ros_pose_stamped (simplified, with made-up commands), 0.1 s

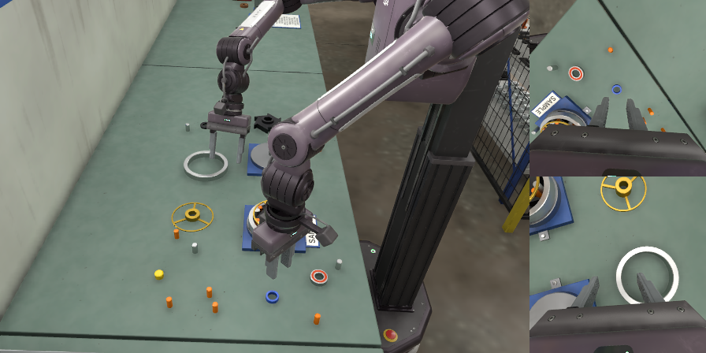R 490 34 51, 7 37 -93, 99 -17 1, 66. L 339 464 116, 0 0 -100, 68 74 0, 30. Base. Camera 377 1003 762, 0 -78 -62, -100 -4 5
right_pose: {position: {x: 0.4895, y: 0.0342, z: 0.0506}, orientation: {x: -0.749, y: -0.634, z: -0.147, w: 0.121}}
right_gripper: {position: 0.0659}
left_pose: {position: {x: 0.3393, y: 0.4643, z: 0.1158}, orientation: {x: 0.363, y: 0.932, z: -0.001, w: 0.001}}
left_gripper: {position: 0.0300}
base: {forward: 0.0000, left: 0.0000, turn_left: 0.000}

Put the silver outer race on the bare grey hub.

right_pose: {position: {x: 0.4901, y: 0.0344, z: 0.0498}, orientation: {x: -0.750, y: -0.634, z: -0.146, w: 0.122}}
right_gripper: {position: 0.0316}
left_pose: {position: {x: 0.3107, y: 0.4791, z: 0.1112}, orientation: {x: 0.438, y: 0.899, z: -0.002, w: 0.000}}
left_gripper: {position: 0.0265}
base: {forward: -0.0003, left: 0.0002, turn_left: 0.000}
